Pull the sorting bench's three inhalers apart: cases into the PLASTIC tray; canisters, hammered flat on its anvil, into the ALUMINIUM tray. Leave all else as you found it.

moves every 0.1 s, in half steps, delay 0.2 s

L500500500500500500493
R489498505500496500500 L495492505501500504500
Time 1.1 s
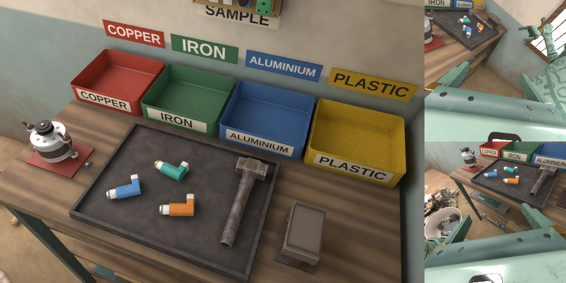C550 R480640267472549583593491536110e448641176 L357632320593536487498472404110e267649278

R471494514498488499494 L485480514503500510489
R451490527494478500500 L478468525505498519500
R436486538492470500497 L471458532506496530491
R426484542492464502500 L468456533507496533500
R425482545492464502496 L467460532509496533490
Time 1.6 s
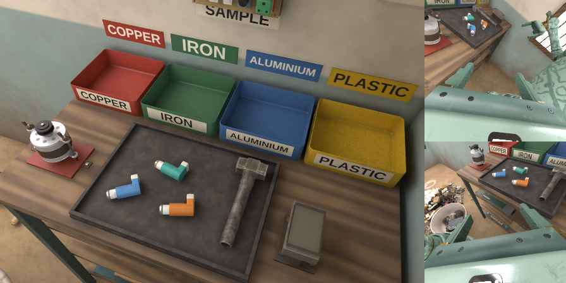C550 R472639272463551577588492548101e451640176 L354627324588546489502474403083e265644283

R423482545490464503500 L462466527511494532500
R423484545490464503496 L450470522513494532486
R421484546493464504500e571490574 L435478519515496531500
R419484544493464504495e568488585 L416486520518500528493
R415488545494464502500 L420492517516502523500
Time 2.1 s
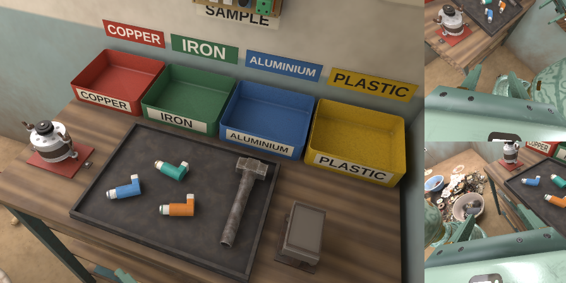C550 R451635284438556555566499575093e471636189 L342618331570572499513486402059e258623295

R410490545494464502495 L439494512513502517500
R412492542494464502500 L463496508507502511500
R417494537496468501497
R423496529498474501500e532460591
R431496522500478500496e520468582
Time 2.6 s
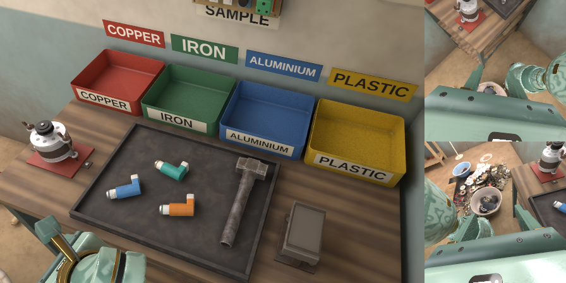C550 R427632296423558527537505593080e489628215 L326616335557582507513500401052e248611292

R437496519501480498500e507482581 L499500498
R436498517501478496495e492506587
R424498516503476495500
R410500518504472493494
R403502516507470488500
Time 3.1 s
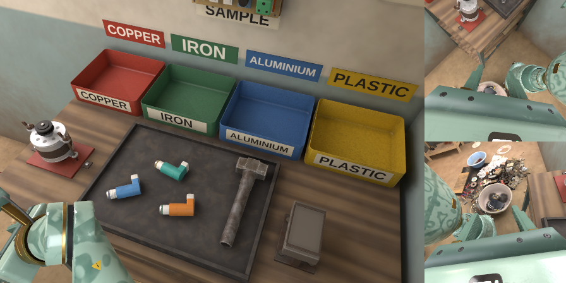C550 R408632302421560508515505599071e493622239 L326617335557582507513500401052e248611292

R401506516508470483495
R399510517509468481500
R401512518509468479495
R404514521507470480500
R405516525507470480497
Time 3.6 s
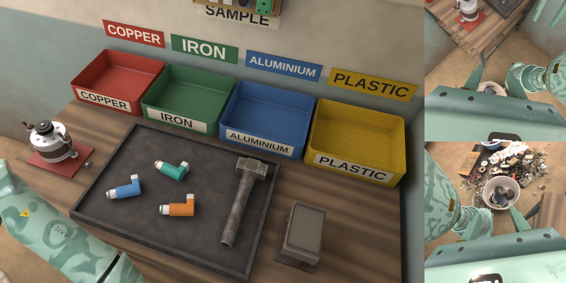C550 R381634306431571490486499599055e476628272 L326617335557582507513500401052e248611292

R417514524506474482500
R439508518503480487500
R463504510502488493500
R485500504501494498500
hold
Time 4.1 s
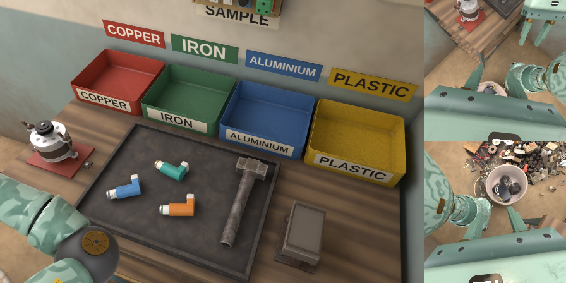C550 R361638311447582478463500593052e453621295 L326617335557582507513500401052e248611292

hold
hold
B501499499
B503497497
B505494495
B507490493
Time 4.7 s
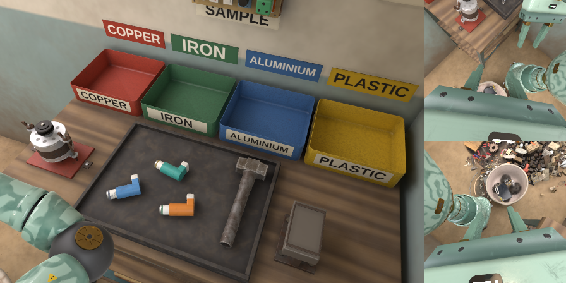C550 R360638311447582478461500592052e451620296 L326617335557582507513500401052e248611292

B510487490
B513484487
R500500500 B515481485
B516478483
B518476481
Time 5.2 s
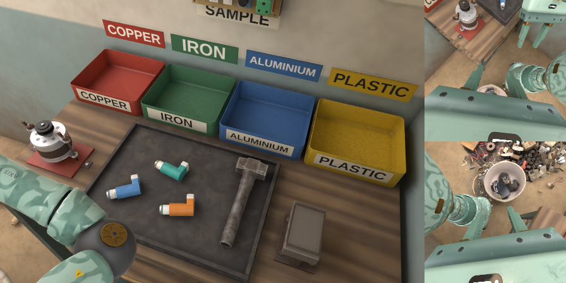C550 R371638316447582480465500594052e460620298 L338617341557582505509500400052e257611300

B520474479
B522471478
B523470477
B524468475
B525467474
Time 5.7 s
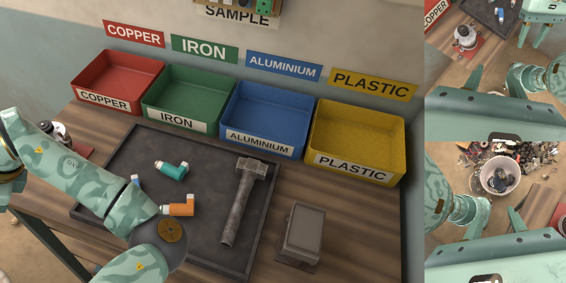C550 R393638325445582484472500596052e480620299 L363617352557582500501500400052e278611317

B525466474
B525467474
B526466473
B526466473
B525467474
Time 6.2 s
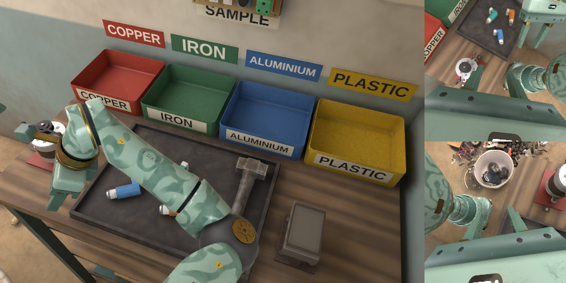C550 R423638333444582490482500598052e507620299 L396617363557582495491500400052e307611336

B524468475
B524468476
B523470476
B521472478
B520474479
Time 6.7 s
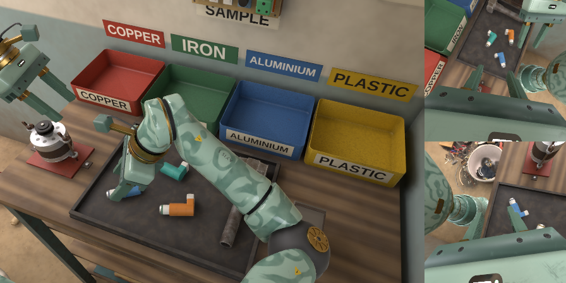C550 R454638338443582495492500600052e533620296 L429617371556582489481500402052e339611353

B519476481
B516479483
B514482486
B512484488
B510487490
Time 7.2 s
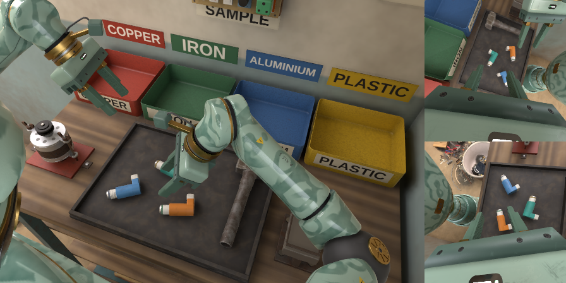C550 R477638340443582499499500600052e554620292 L455617375555582485474499403052e364611364

B507490492
B505494495
hold
hold
hold
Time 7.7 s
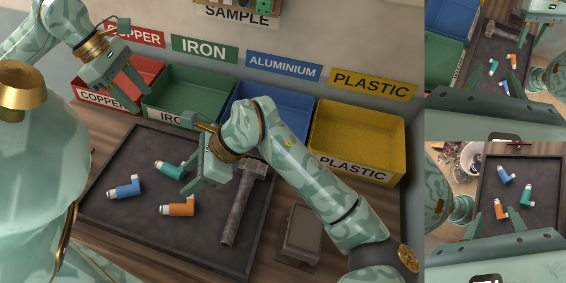C550 R486638340443582501502500600052e563620290 L465617376555582483471500404052e376611368

hold
hold
hold
hold
R499502498 L499502498
R500514500e515492502 L500514500e486494504
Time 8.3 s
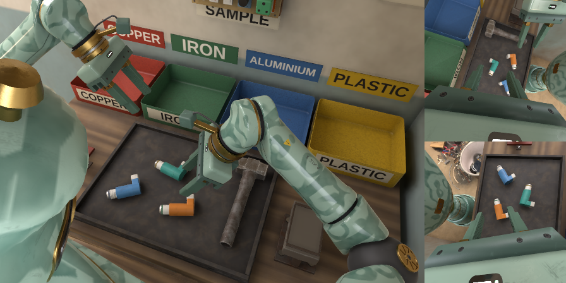C550 R486638340443582501502500600052e563620290 L465617376555582483471500404052e376611368

R501532502e524492506 L501532502e479498508
R502544501e527506507 L501544502e479512508
R500546500499500502500e522516506 L501548502e484522509
R499544498e519520507 L499544498e488526507
R499532498e517516510 L499532496e492524508
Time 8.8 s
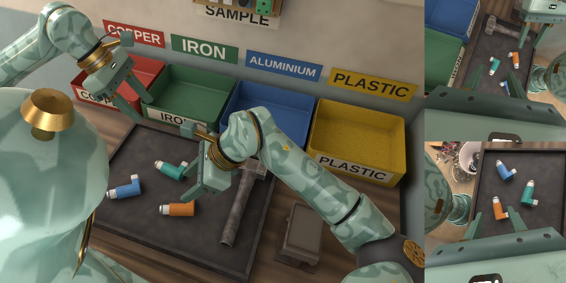C550 R486646341443582501502500600052e567620291 L465625376555582483471500404052e373612369

R499516498502500499500e515506509 L497516497e494514508
Re507496504 Le497502503
L499496498
hold
hold
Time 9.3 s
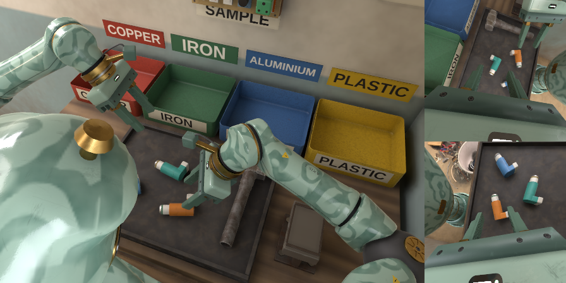C550 R486652340443582501502500600052e571622293 L465631376555582483471500404052e370617371

hold
L499500498e494490500
R499498498 Le485470498
Le480456495
Le482454494
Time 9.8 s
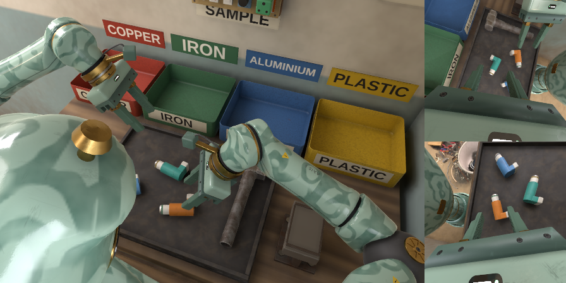C550 R486652340443582501502500600052e571622293 L465631376555582483471500404052e370616371

L500498500e484454494
L500498500e490456494
Le490456492
L499498498e490460492
L499498498499500498500e492462492
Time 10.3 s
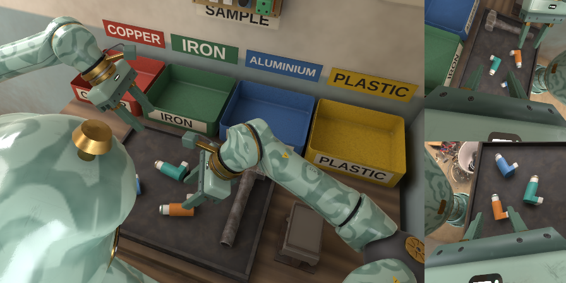C550 R486652340443582501502500600052e571622293 L465631376554582483471499404052e366603369

Le494460491
Le495454491
Re499496498 Le499458490
hold
L500500500
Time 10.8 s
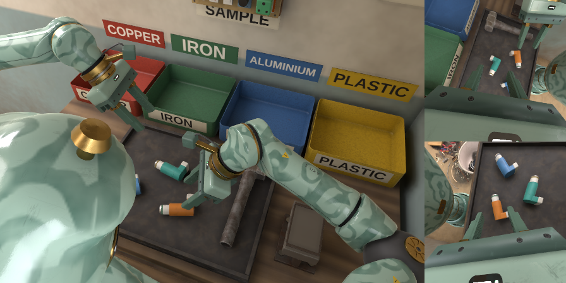C550 R486652340443582501502500600052e571622292 L465631376555582483471499404052e364592367

hold
hold
hold
Re502490501
Re509466502
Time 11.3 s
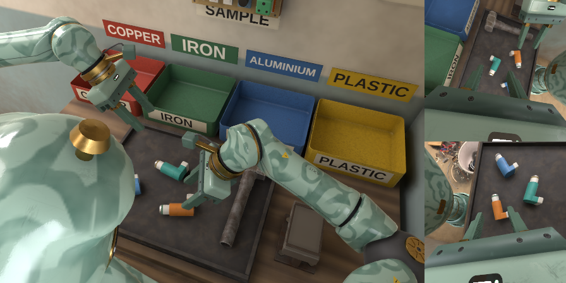C550 R486652340443582501502500600052e571622292 L465631376555582483471499404052e364589366

Re511446501
Re508440500
Re508438498
R502498499e504442499
Re502464499
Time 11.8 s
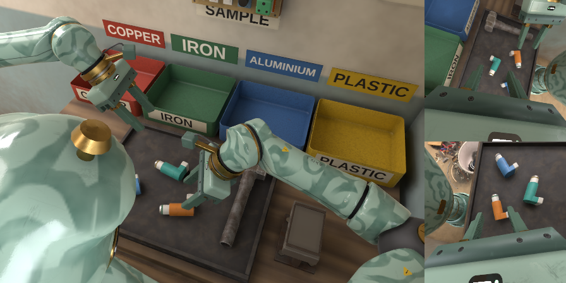C550 R485652340443582501502500600052e573612293 L465631376555582483471499404052e364589366

hold
hold
hold
R494516500
R487536499
R480556501502498499500
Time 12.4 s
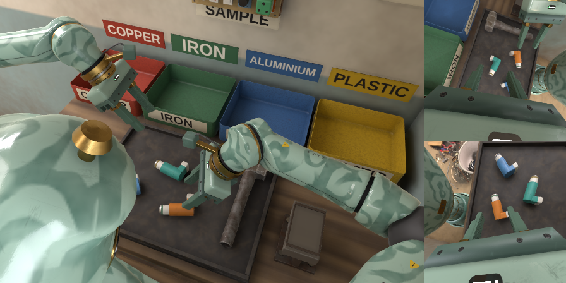C550 R486652340443582501502500600052e573604293 L465631376555582483471499404052e364590366

R475568500
R475564498500498500500
R477548498
R483532498
R490520501
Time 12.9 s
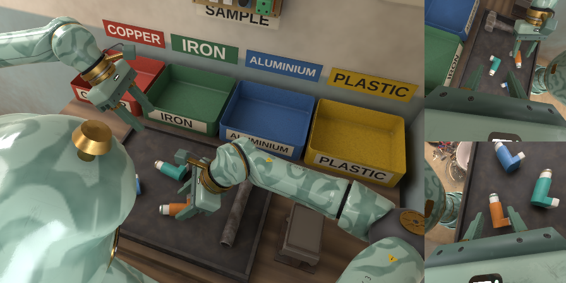C550 R480667340443582500500500600052e570612297 L465631376555582483471499404052e364590366

R496508499
hold
hold
R500498500500500500460
R500500500500500500460
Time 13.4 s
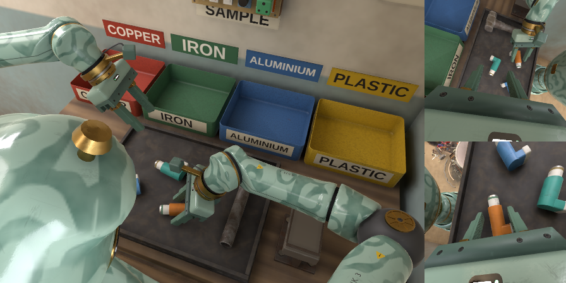C550 R478672340443582500500500600052e568615298 L465631376555582483471499404052e364589366

R499500498500500500460
R499500498500500500490
R499500498500500500490
R500500500500500500490
hold
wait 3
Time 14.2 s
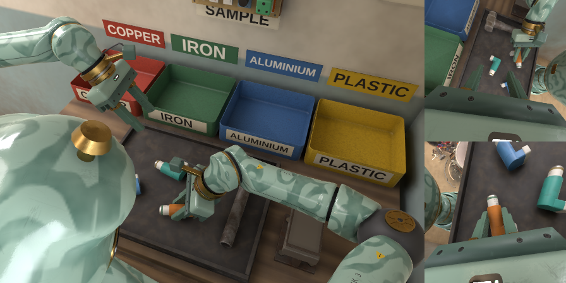C550 R478672340443582500500500600028e568615298 L465631376555582483471499404052e364590366

R500478500 L514504484500502500497
R503454505502504499500 L528510466502506499493
R516434521502516499500 L547516444502510499500e533490516
R528426534501528502500 L558520431500510500497e549488522
R536432542501534502500 L551518441500508500500e548488518
R537444546500534500500 L536512457500506500500
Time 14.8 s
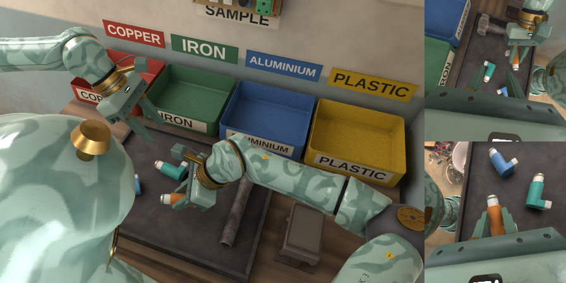C550 R480661344443582506509499600028e569610297 L472634367554582481466500406042e369588369

R528460536500528500500 L517504479
R519470526500520500500
R510484514500510500500 L499500498
R503496503500504500500
hold
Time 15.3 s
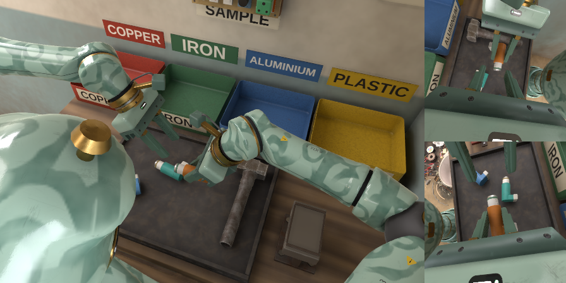C550 R488649353446582519533500594027e572603294 L479636359553582479463500407042e377586372

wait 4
R499498498
hold
hold
hold
L501508496
L506518492502500499500
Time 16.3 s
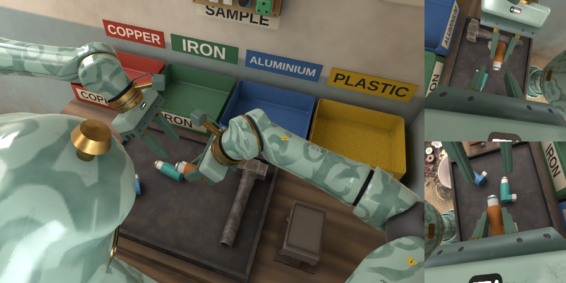C550 R488649353446582520534500594027e572603294 L479636359553582479463500407042e377587372

L513532486502498499500
L515542486
L515540488
L514532490
L511520493
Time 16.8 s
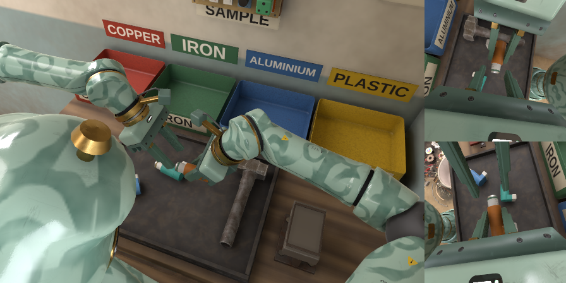C550 R488649353446582520534500594027e572603294 L482644357553582480464501407042e380589373

L505512497
L502504499
hold
hold
L499498498500500500460
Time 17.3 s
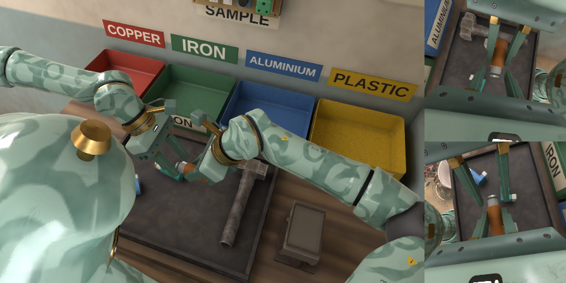C550 R488649353446582520534500594027e572603294 L484648356554582480464501407042e383591375

L499498498500500500460
L500500500500500500460
hold
hold
hold
R503498495 L494498502
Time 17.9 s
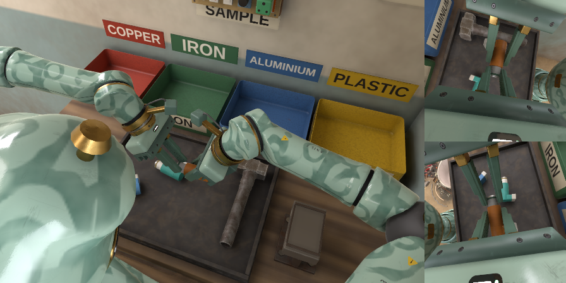C550 R488649354446582520534500594027e572603294 L484648355553582479464500407020e383591375

R511498493 L487498506
R522500488 L478500510
R526498487 L473498509
R520498489 L479500506
R515500494 L485500504500500500500
R508500498
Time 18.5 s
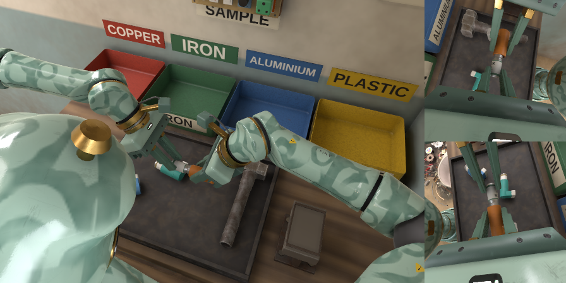C550 R491649352446582520534500594027e574603291 L480648357554582480464501407020e378592374

hold
L499498498
hold
hold
hold
R514500507499508498500 L508498492502496501500
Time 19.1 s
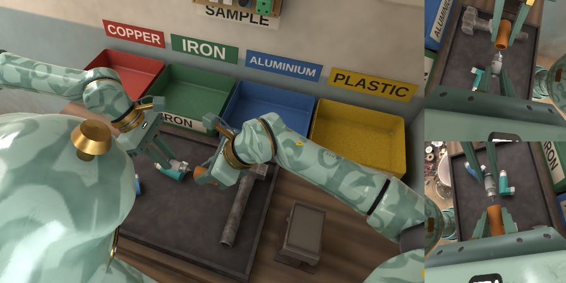C550 R494649351446582520534500594027e576603289 L478648358554582480464501407020e376592373

R531500516498516499500 L518498483505494503500
R551502530495526497500 L530496473509490504500e543468507
R562504539494534493500 L538492465512486505500
R567502542494536493500 L544490455512482507500
R570500544494536493500 L550490447508482506500
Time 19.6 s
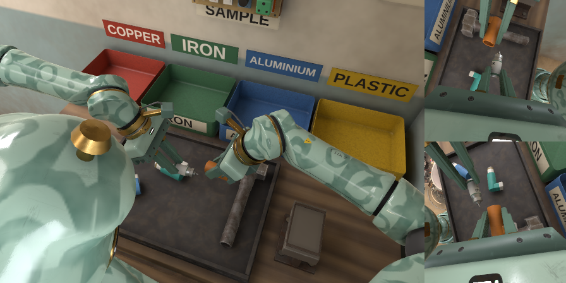C550 R502650356451584525548502588027e577602288 L483648354553584487470504405020e382588374

R571500541494536493500 L562492438496488501500
R570500539494538493500 L575496432485496498500
R570500537495538495500e498482501 L585502440478502495500
R569498533497536495500 L591506455478504495500
R570496531497536497500 L595508467
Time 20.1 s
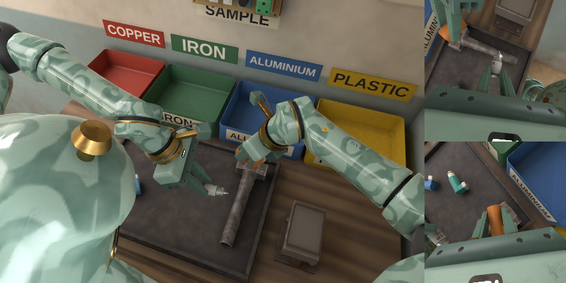C550 R520650368467588534575503566027e577600287 L500646338551586490479501402020e406582375

R572496528497538497500 L597506474495502497500e594510479
R573498526497538497500 L597504476501506498500
R573496524497538497500 L599504474508508498500
R574496522499538498500 L598502470507512494500
R575496519499536498500 L593500467504518493500
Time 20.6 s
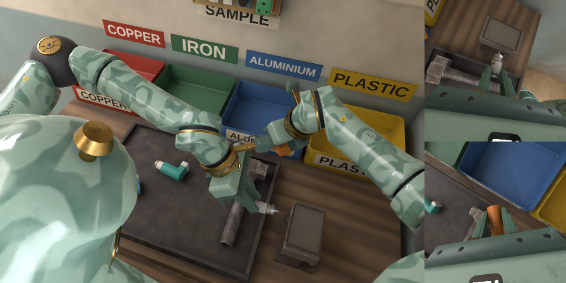C550 R540650377482590540594503535027e577597287 L526649329551584482474495403020e431587372

R577498519499536498500 L573500472502516491500
R577496519499538498500 L548500479500510494500
R579496516501538496500 L524498489
R578494512501536496500
R582494511501538498500
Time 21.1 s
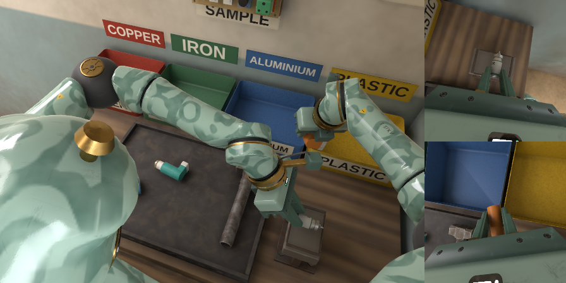C550 R561650383498591542600502500027e576596288 L546649322553582479463500407020e450592363

R580494512501536498500
R565496510499530498500
R543496507499520498500
R521496503499510498500
R506498500
